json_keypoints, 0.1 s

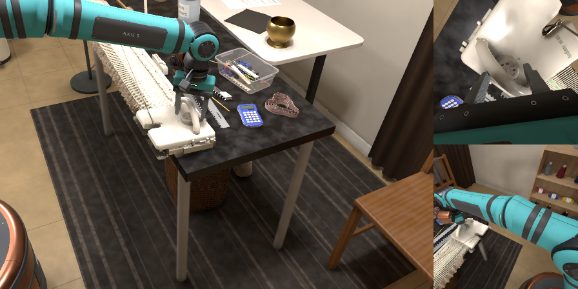R 671 501 827, -7 -7 -100, -98 -20 8, 66. Camera 973 -408 1537, -17 74 -65, 95 29 7
{"arm": {"points": [679.4, 509.4, 946.0, 712.6, 510.2, 823.0, 629.1, 492.8, 830.2]}}

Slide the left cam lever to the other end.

{"arm": {"points": [664.1, 523.3, 952.6, 694.6, 530.5, 829.1, 615.5, 499.0, 837.4]}}
